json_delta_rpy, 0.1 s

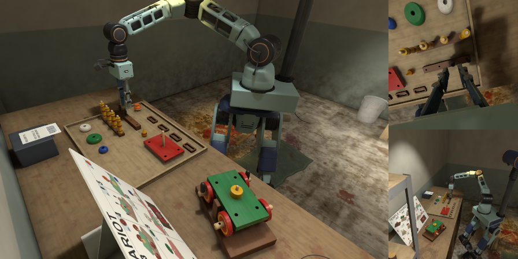R 142 -554 88, 0 0 -100, -64 -77 0, 28. Base. Camera 935 -157 535, -82 -9 -56, -14 99 4

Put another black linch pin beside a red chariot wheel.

{}
